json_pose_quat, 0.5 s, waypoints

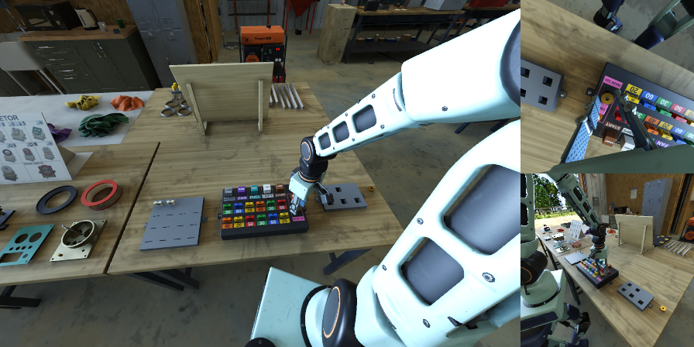R 336 123 93, 1 0 -100, -88 47 -1, 34. Base. Camera -7 159 656, 61 20 -77, 31 -95 0
{"arm": {"position": [0.336, 0.123, 0.093], "rotation": [0.003, -0.515, 0.857, -0.001], "gripper": 0.034}, "base": [0.000, 0.000, 0.000]}

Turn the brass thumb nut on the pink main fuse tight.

{"arm": {"rotation": [0.001, -0.906, 0.424, -0.003]}}
